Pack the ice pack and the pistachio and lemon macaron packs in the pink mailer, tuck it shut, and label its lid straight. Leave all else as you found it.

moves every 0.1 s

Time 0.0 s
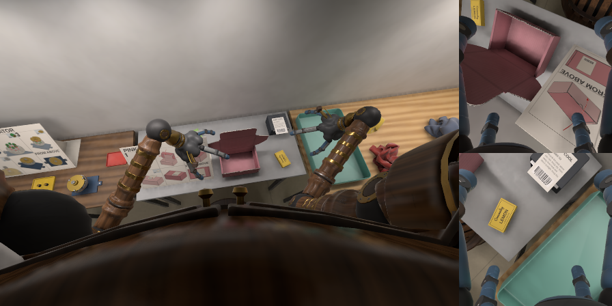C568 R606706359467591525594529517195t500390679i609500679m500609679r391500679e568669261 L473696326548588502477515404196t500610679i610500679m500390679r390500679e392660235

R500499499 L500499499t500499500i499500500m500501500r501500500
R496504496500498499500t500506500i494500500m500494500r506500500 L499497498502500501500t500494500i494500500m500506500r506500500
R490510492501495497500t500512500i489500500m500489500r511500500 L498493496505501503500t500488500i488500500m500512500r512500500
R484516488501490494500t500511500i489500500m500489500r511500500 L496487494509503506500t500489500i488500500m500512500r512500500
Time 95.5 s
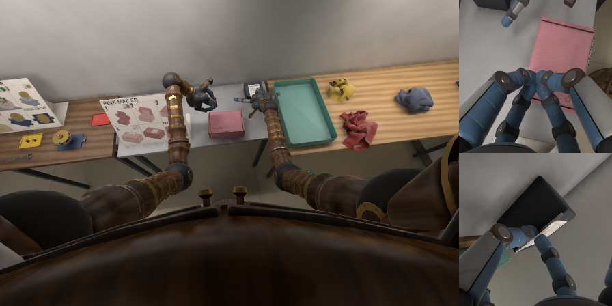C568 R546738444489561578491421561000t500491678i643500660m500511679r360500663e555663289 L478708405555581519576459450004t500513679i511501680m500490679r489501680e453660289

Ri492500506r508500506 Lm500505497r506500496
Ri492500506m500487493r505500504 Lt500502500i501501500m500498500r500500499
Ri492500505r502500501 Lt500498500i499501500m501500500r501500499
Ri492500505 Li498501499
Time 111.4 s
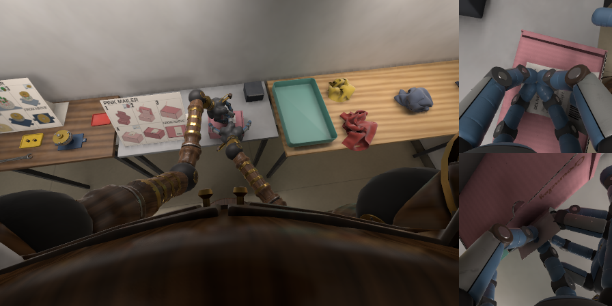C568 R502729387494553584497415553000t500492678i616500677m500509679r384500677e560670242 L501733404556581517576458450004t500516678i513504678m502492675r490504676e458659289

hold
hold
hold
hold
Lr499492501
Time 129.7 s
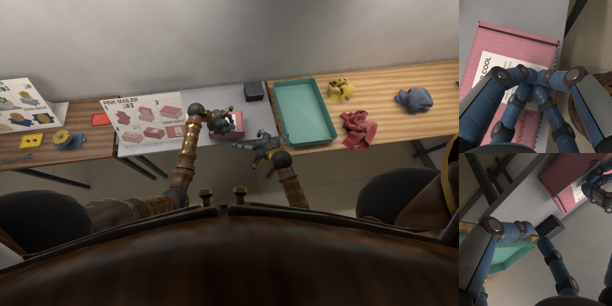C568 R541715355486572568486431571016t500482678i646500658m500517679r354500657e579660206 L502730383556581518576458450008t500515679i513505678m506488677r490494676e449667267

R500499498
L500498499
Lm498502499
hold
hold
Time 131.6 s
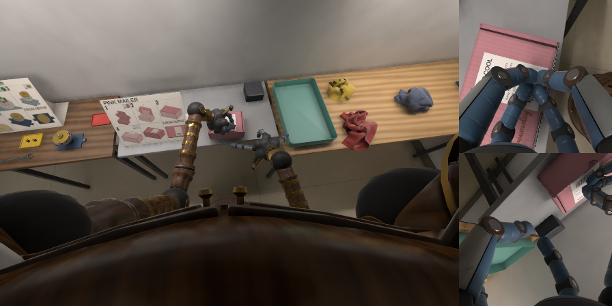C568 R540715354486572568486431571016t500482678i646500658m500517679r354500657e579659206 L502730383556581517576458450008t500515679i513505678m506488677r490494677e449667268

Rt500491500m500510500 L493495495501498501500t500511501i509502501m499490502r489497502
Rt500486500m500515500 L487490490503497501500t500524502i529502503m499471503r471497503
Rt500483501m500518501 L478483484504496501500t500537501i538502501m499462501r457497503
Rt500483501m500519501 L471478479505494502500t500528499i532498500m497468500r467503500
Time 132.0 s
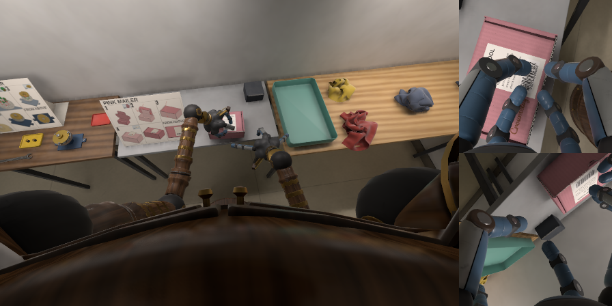C568 R540715354486572568486431571043t500468678i646500658m500531678r354500657e579659206 L496725379554581523578461452053t500538680i535507680m505466680r466491680e444669260

Rt500483500m500519500 L468476477505493502500t500516499i518497499m497482499r481505499
Rm500513500 L468476478505493502500t500504500i507496500r494506499
L468476479505493502500t500499500i501497500m499499500r499504500
Rt500498500 L468476478505493502500m499500500
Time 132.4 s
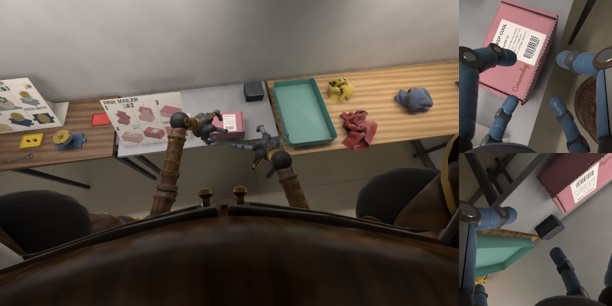C568 R540715354486572568486431571078t500451679i646500658m500549679r354500657e579659207 L482714371548581535585468458086t500553679i552503679m502448679r448496679e433670244

L469477478505493502500m499501500r501502500
L471478479505494502500t500499500i499499499
L477482484504496501500t500499500e482495476
L485489490502497500500t500499500i499499500r501501500
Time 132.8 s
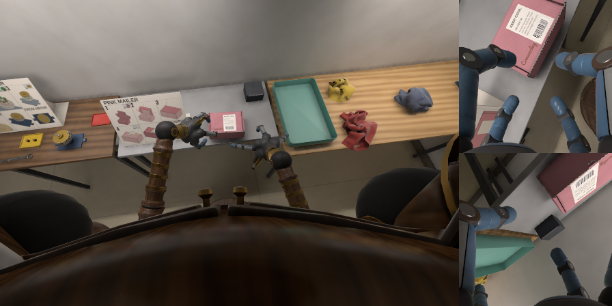C568 R540715355486572568486431571079t500451679i646500658m500549679r354500657e579659207 L469705363542579545589474464083t500551679i551502679m501449679r449498679e424668230

L493495495501498500500t500499500i499499500m499501500r501501500
hold
Lt500499500i499499500r501501500
hold
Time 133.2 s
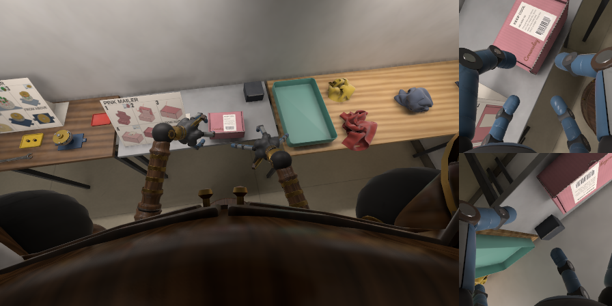C568 R540715355486572568486431571079t500451679i646500658m500549679r354500657e579660207 L467704362541579546590474465081t500550679i550501679m500450679r450499679e423668228

R500499499501500500500
hold
hold
R500500499
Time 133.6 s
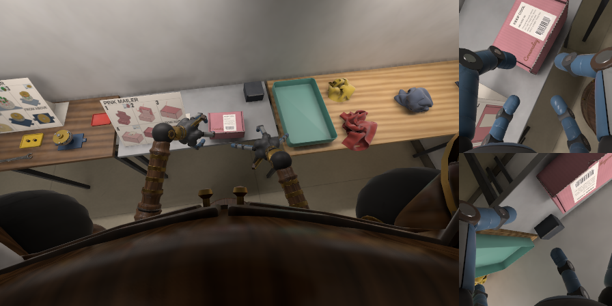C568 R540715355486572568486430570079t500451679i646500658m500549679r354500657e579659207 L467704362541579546590474465081t500550679i550500679m500450679r450500679e423668228

L500499499
hold
hold
hold
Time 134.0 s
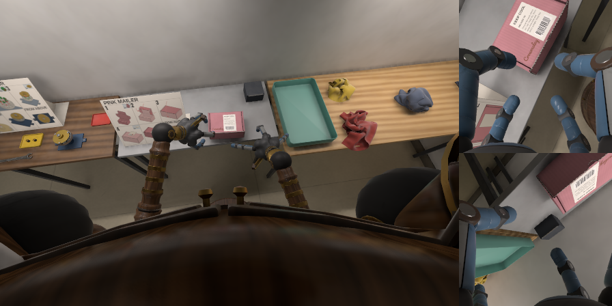C568 R540715355486572568486430570079t500451679i646500658m500549679r354500657e579659207 L467704362541579546590474465081t500550679i550500679m500450679r450500679e423668228

hold
hold
hold
hold
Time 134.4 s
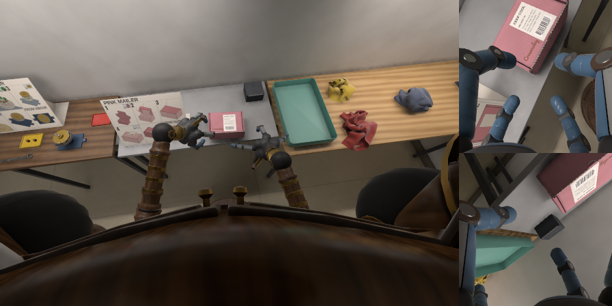C568 R540715355486572568486430570079t500451679i646500658m500549679r354500657e579659207 L467704362541579546590474465081t500550679i550500679m500450679r450500679e423668228

done
